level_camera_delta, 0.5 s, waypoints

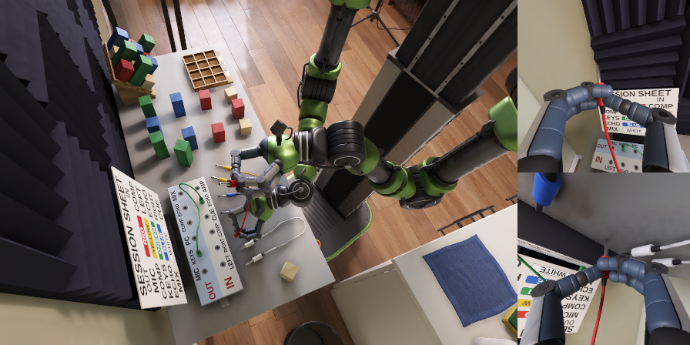R 0 924 246, -56 61 -56, 82 35 -45, 0, tips 0 -9 128, 12 1 127, -12 13 132. L -12 521 236, -81 3 -59, -55 29 78, 0, tips 0 7 126, 12 2 128, -12 -14 132. Base. Camera 1747, 6 89 44, 100 -7 0

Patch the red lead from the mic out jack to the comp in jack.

R500479500t500508496i500500500m500485492 L496518489519497496500t500492495i500504498m500511495 B500500500
